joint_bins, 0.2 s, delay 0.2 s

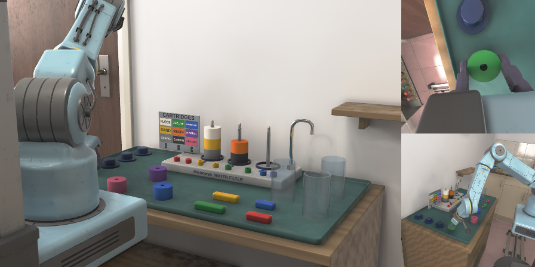R joints -24 60 31 102 93 -50 -41, 521 371 44, 51 1 -86, 0 -100 -1, 49. Torso joints 537. Base. Camera -558 -664 445, 84 50 -22, 51 -86 0

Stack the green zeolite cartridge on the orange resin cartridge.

146 116 130 136 128 137 112 88 127 128 128 128
